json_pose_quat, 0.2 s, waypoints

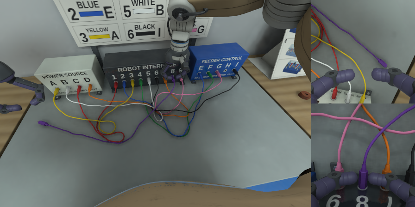R 497 -165 51, 0 0 -100, 2 100 0, 14, tips 0 -16 130, 0 15 131. L 356 300 145, 0 0 -100, -29 96 0, 22, tips 0 20 130, 0 -19 131. Base. Camera 110 -12 414, 59 -11 -80, -18 -98 0
{"right": {"position": [0.497, -0.165, 0.051], "rotation": [0.002, 0.008, 1.000, -0.001], "gripper": 0.014, "thumb": [0.000, -0.016, 0.130], "index": [0.000, 0.015, 0.131]}, "left": {"position": [0.356, 0.300, 0.145], "rotation": [0.003, 0.146, -0.989, 0.002], "gripper": 0.022, "thumb": [0.000, 0.020, 0.130], "index": [0.000, -0.019, 0.131]}, "base": [0.000, 0.000, 0.000]}

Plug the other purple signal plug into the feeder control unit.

{"right": {"position": [0.472, -0.176, 0.082], "gripper": 0.024, "thumb": [0.000, -0.021, 0.130], "index": [0.000, 0.020, 0.131]}, "left": {"position": [0.362, 0.314, 0.131], "rotation": [-0.002, 0.219, -0.976, 0.000], "gripper": 0.023}}
